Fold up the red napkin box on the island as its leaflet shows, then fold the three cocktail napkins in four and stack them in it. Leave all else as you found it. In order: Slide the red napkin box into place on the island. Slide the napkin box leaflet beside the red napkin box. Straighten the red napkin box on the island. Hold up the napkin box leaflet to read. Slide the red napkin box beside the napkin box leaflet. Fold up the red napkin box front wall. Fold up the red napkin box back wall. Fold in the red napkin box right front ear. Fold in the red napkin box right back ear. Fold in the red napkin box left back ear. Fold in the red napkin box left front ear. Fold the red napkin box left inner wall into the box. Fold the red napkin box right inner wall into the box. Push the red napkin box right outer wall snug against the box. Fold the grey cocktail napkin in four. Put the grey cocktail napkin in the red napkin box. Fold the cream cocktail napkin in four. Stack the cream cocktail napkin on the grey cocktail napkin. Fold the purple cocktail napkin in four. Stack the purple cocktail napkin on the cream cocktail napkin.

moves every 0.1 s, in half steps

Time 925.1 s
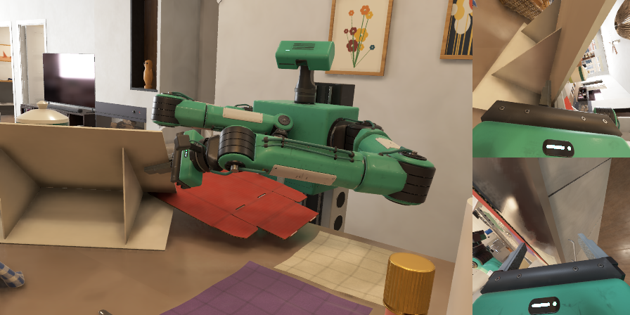C511 R529576537484570430550567555108e447527572 L454551461412531537498421562003e593546458

hold
hold
hold
hold
hold
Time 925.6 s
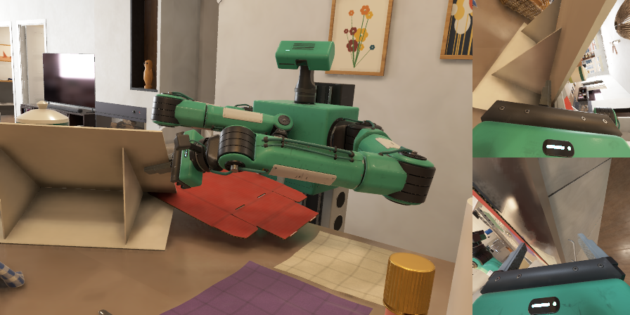C511 R529576537484570430550567555108e447527572 L454551461412531537498421562003e593546458

hold
hold
hold
hold
hold
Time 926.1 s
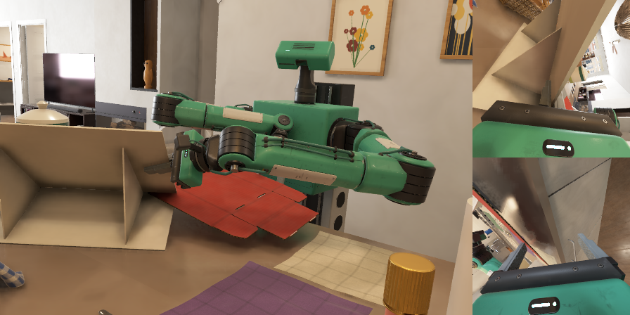C511 R529576537484570430550567555108e447527572 L454551461412531537498421562003e593546458

hold
hold
hold
hold
hold
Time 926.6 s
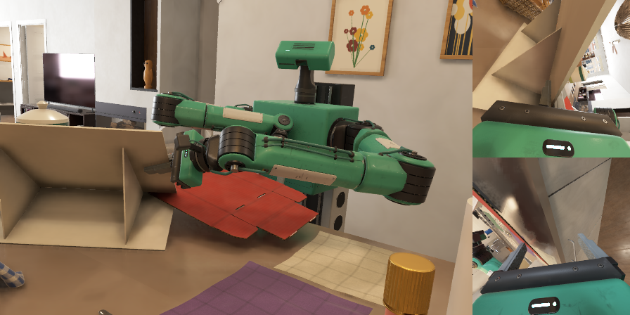C511 R529576537484570430550567555108e447527572 L454551461412531537498421562003e593546458

hold
hold
hold
hold
hold
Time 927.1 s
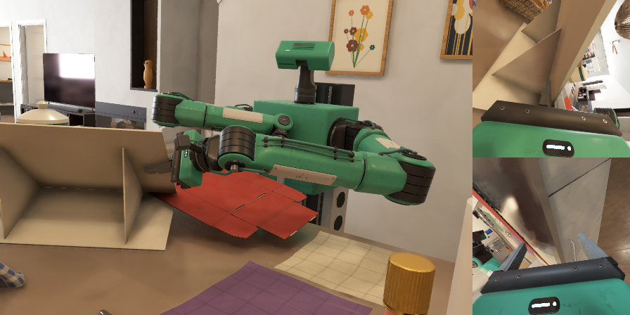C511 R529576537484570430550567555108e447527572 L454551461412531537498421562003e593546458

hold
hold
hold
hold
hold
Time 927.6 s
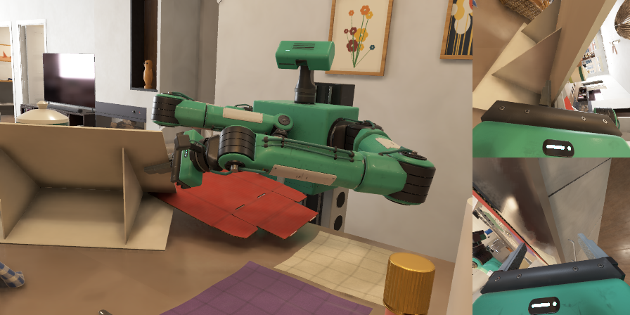C511 R529576537484570430550567555108e447527572 L454551461412531537498421562003e593546458

hold
hold
hold
hold
hold
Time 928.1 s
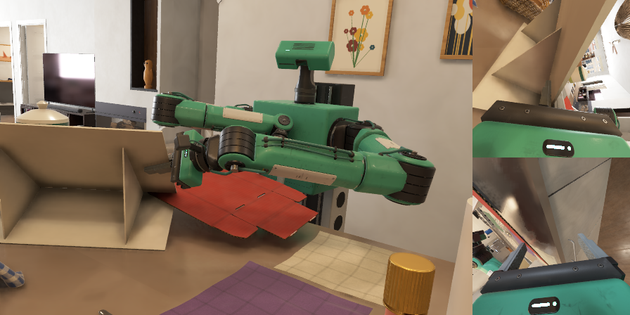C511 R529576537484570430550567555108e447527572 L454551461412531537498421562003e593546458

hold
hold
hold
hold
hold
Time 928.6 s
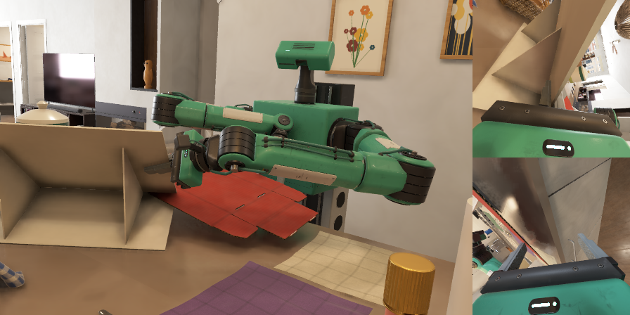C511 R529576537484570430550567555108e447527572 L454551461412531537498421562003e593546458

hold
hold
hold
hold
hold
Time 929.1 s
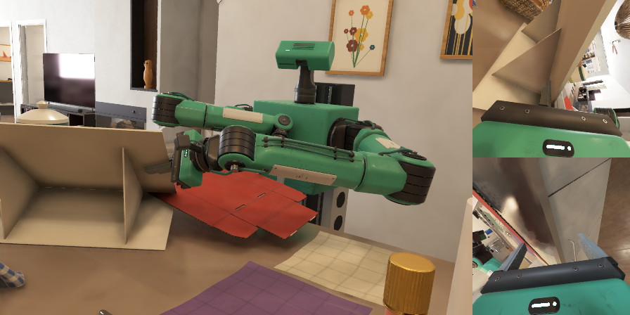C511 R529576537484570430550567555108e447527572 L454551461413531537498421562003e593546458

hold
hold
hold
hold
hold
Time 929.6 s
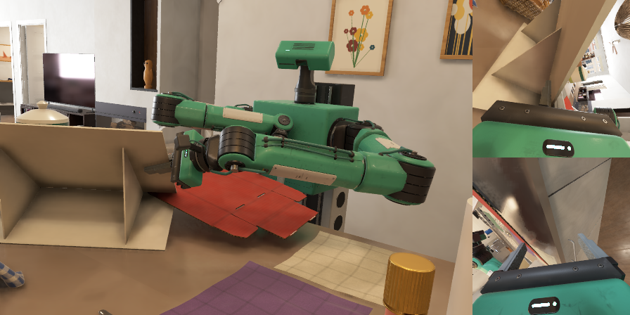C511 R529576537484570430550567555108e447527572 L454551461412531537498421562003e593546458

hold
hold
hold
hold
hold
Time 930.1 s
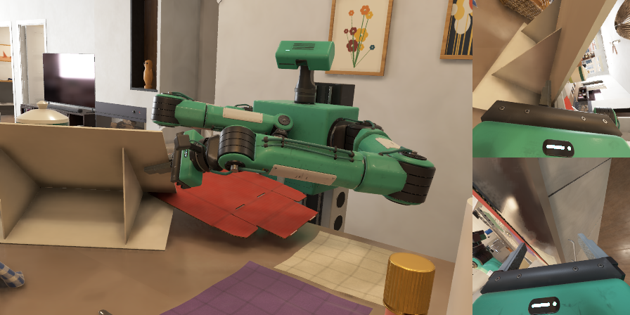C511 R529576537484570430550567555108e447527572 L454551461413531537498421562003e593545458

hold
hold
hold
hold
hold
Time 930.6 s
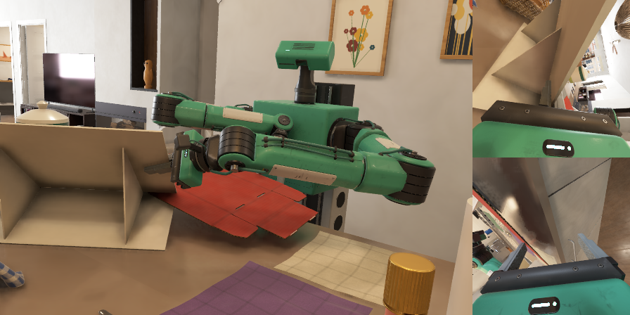C511 R529576537484570430550567555108e447527572 L454551461412531537498421562003e593545458

hold
hold
hold
hold
hold
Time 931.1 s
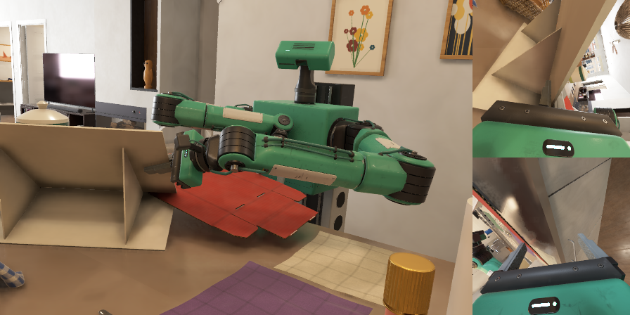C511 R529576537484570430550567555108e447527572 L454551461412531537498421562003e593546458

hold
hold
hold
hold
hold
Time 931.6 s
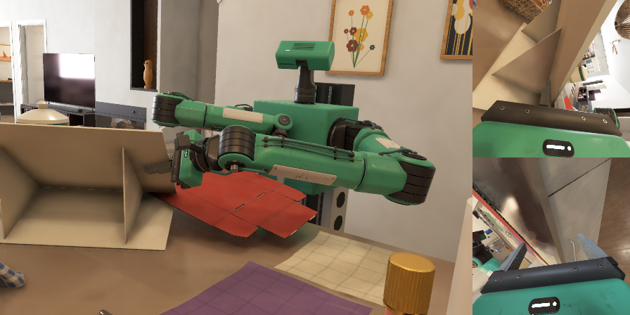C511 R529576537484570430550567555108e447527572 L454551461413531537498421562003e593546458

hold
hold
hold
hold
hold
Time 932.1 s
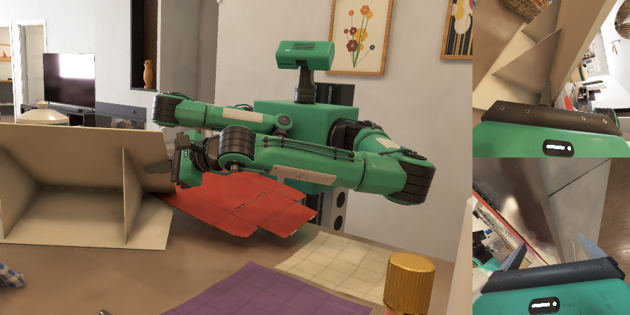C511 R529576537484570430550567555108e447527572 L454551461412531537498421562003e593545458

hold
hold
hold
hold
hold
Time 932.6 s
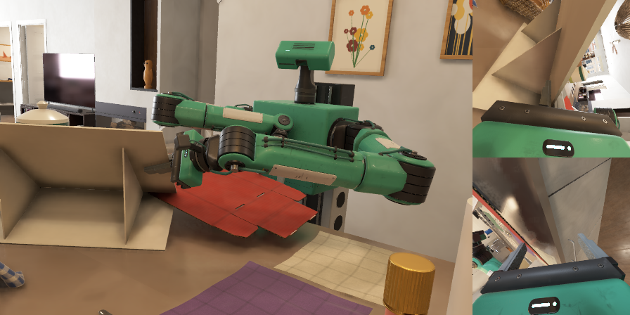C511 R529576537484570430550567555108e447527572 L454551461412531537498421562003e593545458

hold
hold
hold
hold
hold
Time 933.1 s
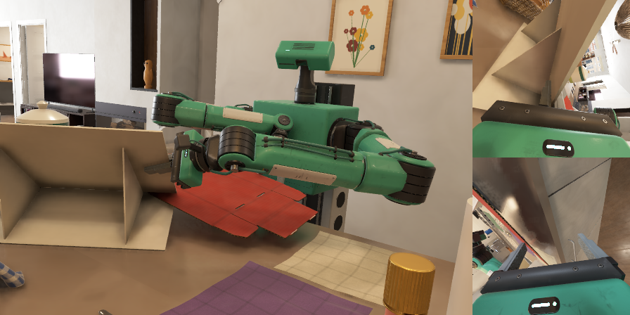C511 R529576537484570430550567555108e447527572 L454551461413531537498421562003e593545458

hold
hold
hold
hold
hold
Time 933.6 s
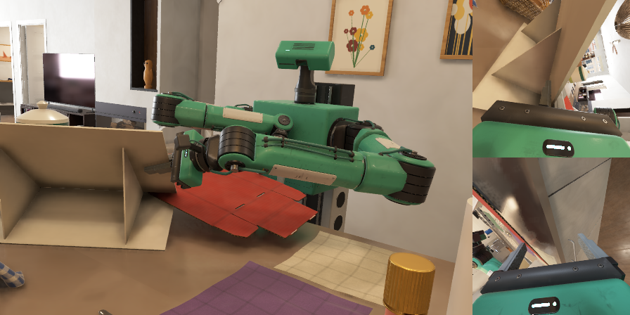C511 R529576537484570430550567555108e447527572 L454551461412531537498421562003e593545458

hold
hold
hold
hold
hold
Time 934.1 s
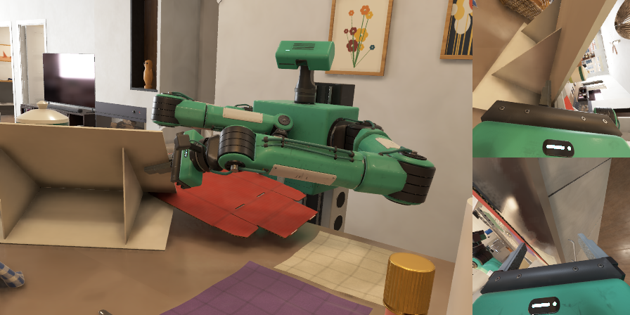C511 R529576537484570430550567555108e447527572 L454551461412531537498421562003e593546458

hold
hold
hold
hold
hold
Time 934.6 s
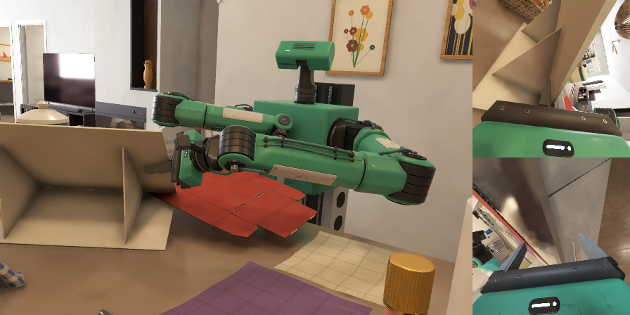C511 R529576537484570430550567555108e447527572 L454551461412531537498421562003e593545458

hold
hold
hold
hold
hold
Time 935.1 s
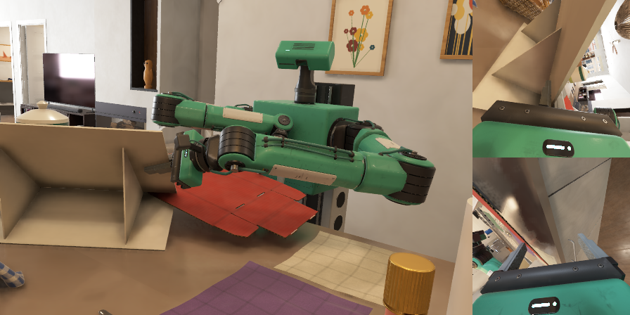C511 R529576537484570430550567555108e447527572 L454551461412531537498421562003e593546458

hold
hold
hold
hold
hold
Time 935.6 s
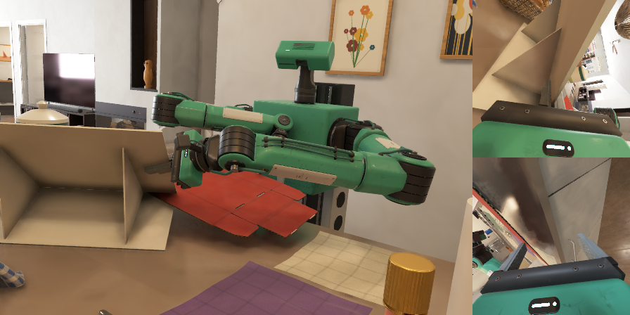C511 R529576537484570430550567555108e447527572 L454551461412531537498421562003e593546458

hold
hold
hold
hold
hold
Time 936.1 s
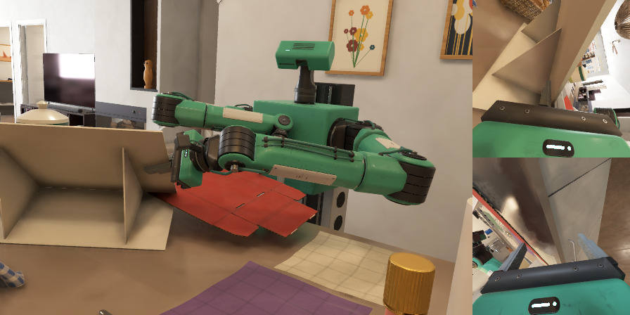C511 R529576537484570430550567555108e447527572 L454551461412531537498421562003e593546458

hold
hold
hold
hold
hold
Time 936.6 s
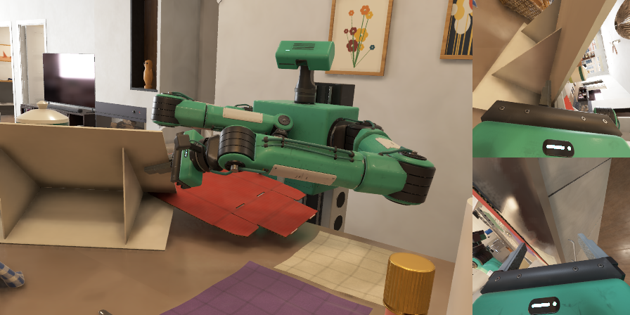C511 R529576537484570430550567555108e447527572 L454551461413531537498421562003e593546458

hold
hold
hold
hold
hold
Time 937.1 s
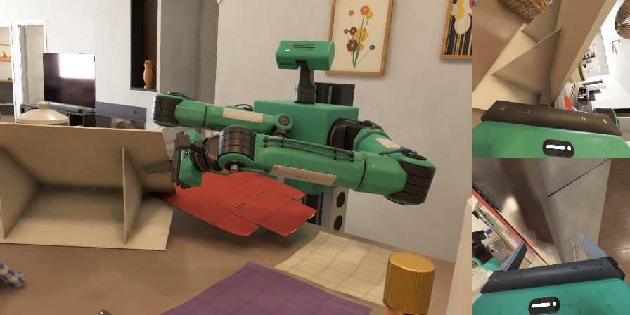C511 R529576537484570430550567555108e447527572 L454551461412531537498421562003e593545458

hold
hold
hold
hold
hold
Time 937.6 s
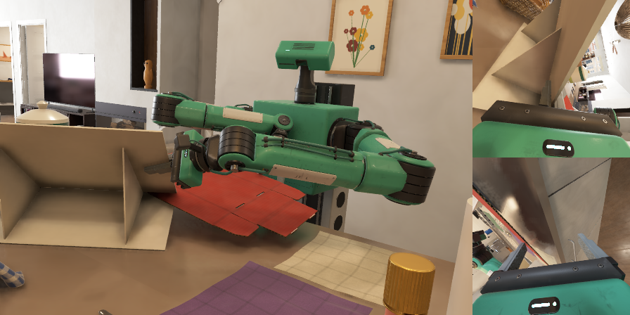C511 R529576537484570430550567555108e447527572 L454551461412531537498421562003e593545458

hold
hold
hold
hold
hold
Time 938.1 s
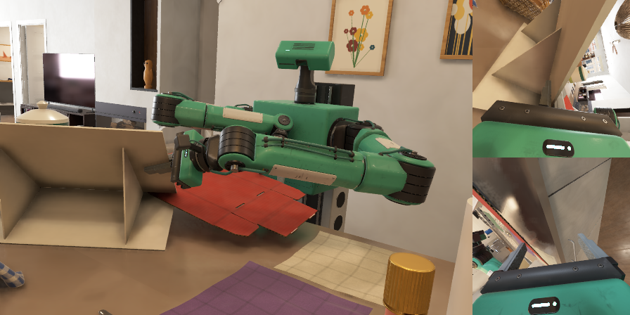C511 R529576537484570430550567555108e447527572 L454551461412531537498421562003e593545458

hold
hold
hold
hold
hold
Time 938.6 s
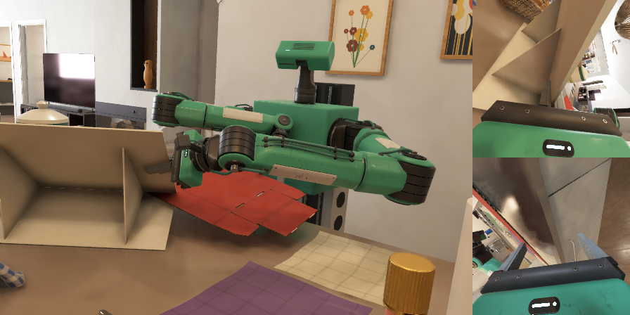C511 R529576537484570430550567555108e447527572 L454551461413531537498421562003e593545458

hold
hold
hold
hold
hold
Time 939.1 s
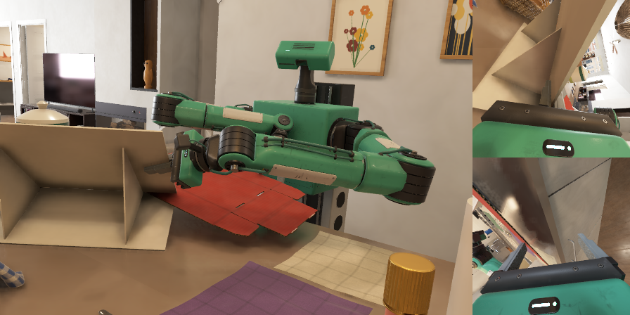C511 R529576537484570430550567555108e447527572 L454551461412531537498421562003e593545458

hold
hold
hold
hold
hold
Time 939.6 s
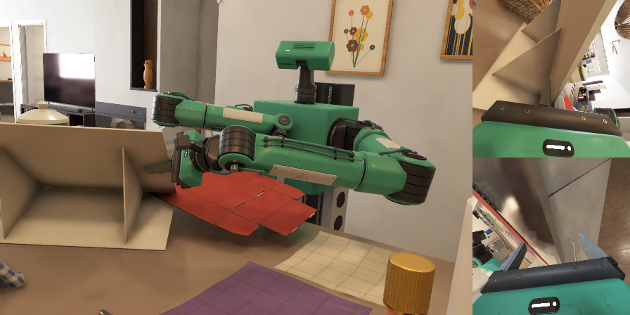C511 R529576537484570430550567555108e447527572 L454551461412531537498421562003e593545458

hold
hold
hold
hold
hold
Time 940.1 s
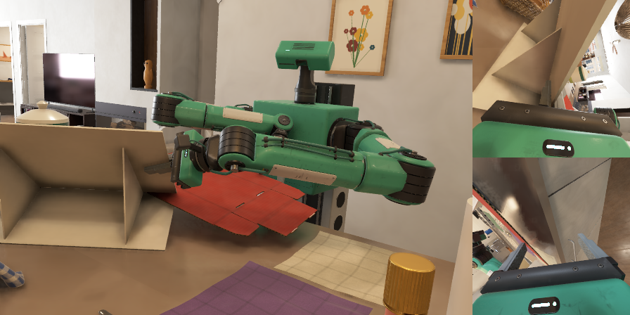C511 R529576537484570430550567555108e447527572 L454551461412531537498421562003e593545458

hold
hold
hold
hold
hold
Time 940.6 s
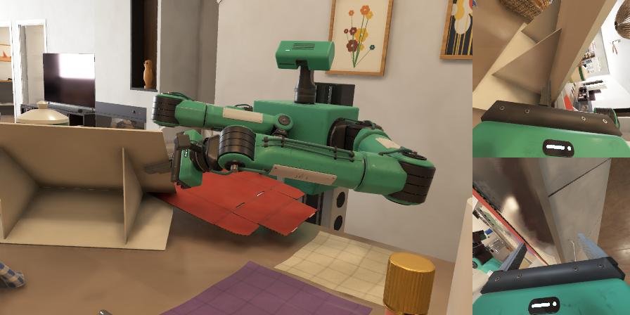C511 R529576537484570430550567555108e447527572 L454551461412531537498421562003e593545458

hold
hold
hold
hold
hold
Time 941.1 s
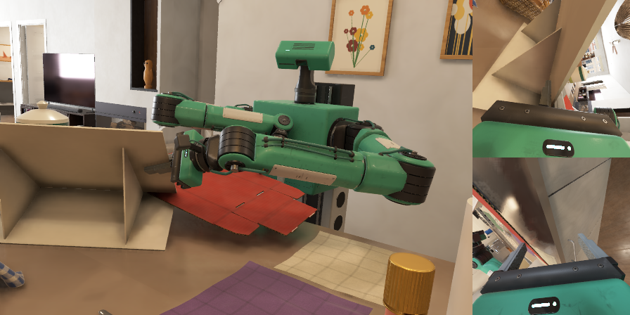C511 R529576537484570430550567555108e447527572 L454551461412531537498421562003e593545458

hold
hold
hold
hold
hold
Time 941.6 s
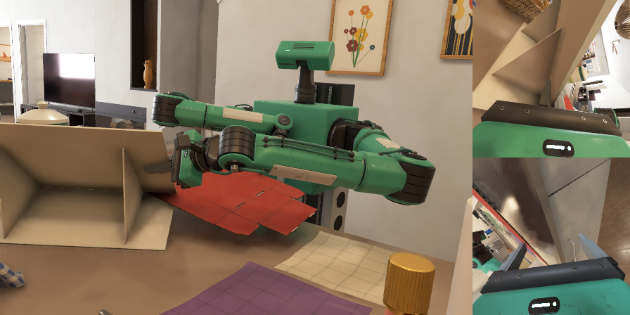C511 R529576537484570430550567555108e447527572 L454551461412531537498421562003e593545458

hold
hold
hold
hold
hold
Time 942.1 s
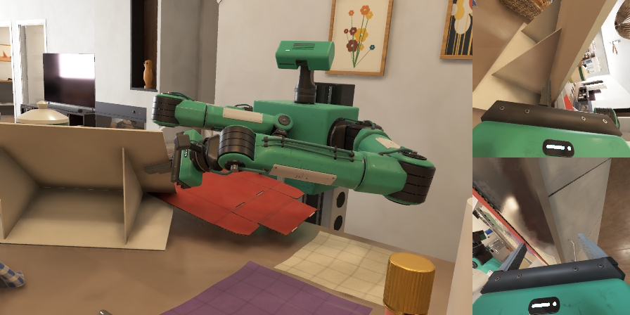C511 R529576537484570430550567555108e447527572 L454551461412531537498421562003e593545458

hold
hold
hold
hold
hold
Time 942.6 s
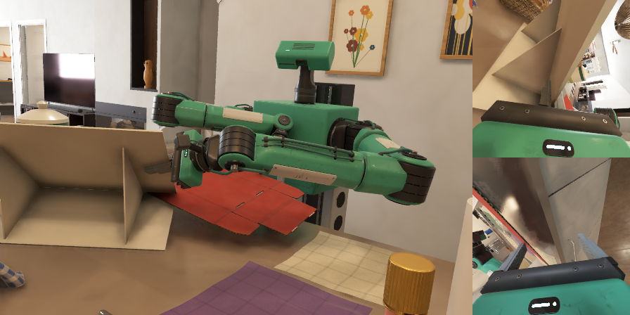C511 R529576537484570430550567555108e447527572 L454551461412531537498421562003e593545458

hold
hold
hold
hold
hold
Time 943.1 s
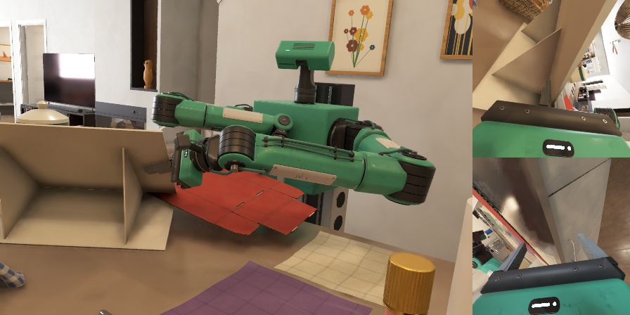C511 R529576537484570430550567555108e447527572 L454551461412531537498421562003e593545458

hold
hold
hold
hold
hold
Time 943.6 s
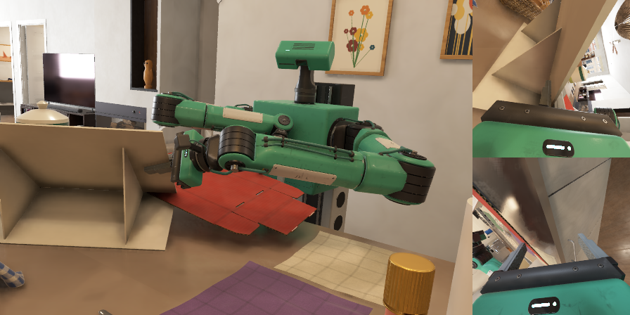C511 R529576537484570430550567555108e447527572 L454551461413531537498421562003e593545458

hold
hold
hold
hold
hold
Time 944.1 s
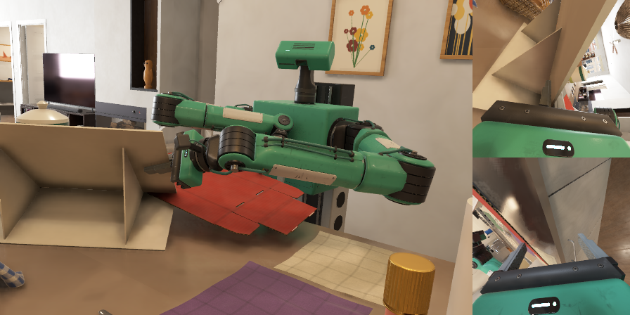C511 R529576537484570430550567555108e447527572 L454551461412531537498421562003e593545458

hold
hold
hold
R499494497494494504500
R499492491491488507500
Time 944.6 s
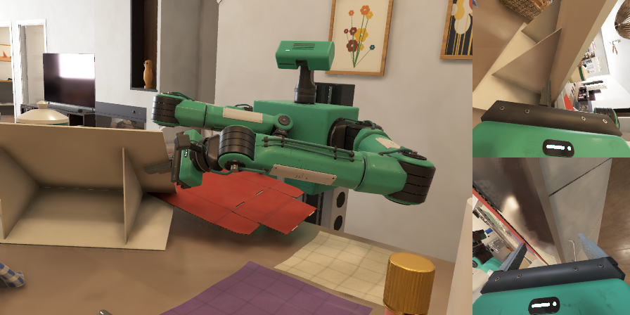C511 R529575537484568429548568555108e447527572 L454551461413531537498421562003e593545458

R498490487488486509500
R498490482488486509500
R497490480488486509500
R497488480488486509500
R497488480487486508500
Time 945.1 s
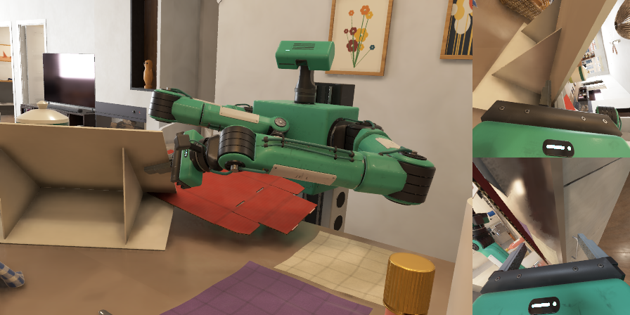C511 R528573532489560421535577553108e444524575 L454551461412531537498421562003e593545458

R495488477487486508500
R495490477488484509500
R495490477488484509492
R495490477488486509500
R495490479489486507484
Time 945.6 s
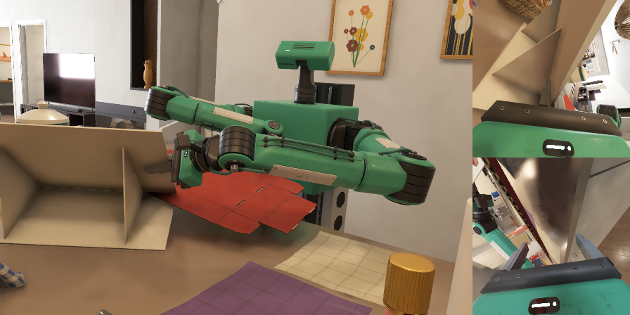C511 R527571525496550413522585548100e440523580 L454551461412531537498421562003e593545458

R495490479489486507500
R494492481488486509484
R496492482492490506500
R495494483495494502483e489496513
R496494488
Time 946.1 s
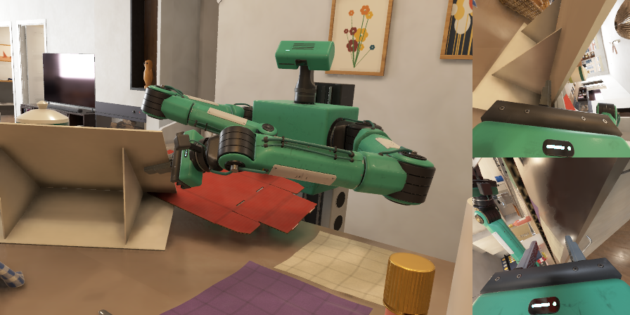C511 R526569519502543410513589543050e437522584 L454551461412531537498421562003e593545458

R494496492
R498498495
hold
hold
R501498504500500500460
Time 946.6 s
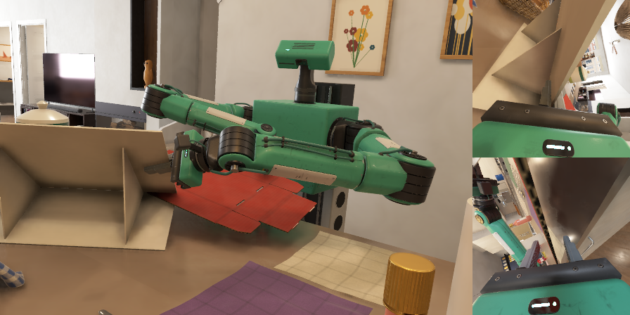C511 R525569517503543410512590543050e437522584 L454551461412531537498421562003e593545458

R501498504500500500460
R501498504500500500460
R499498502500500500471
hold
R501500504 L501498503
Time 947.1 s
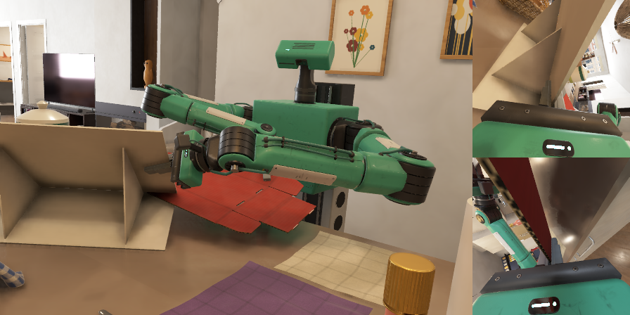C511 R525568517503542409512590542003e437522584 L454551461412531537498422562003e593545458

hold
hold
hold
hold
hold
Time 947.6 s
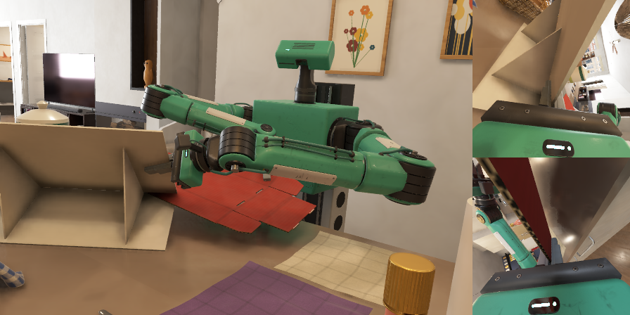C511 R525569517503542409512590542003e436522585 L454551461412531537498422562003e593545458

hold
hold
L499496502
hold
L497496501
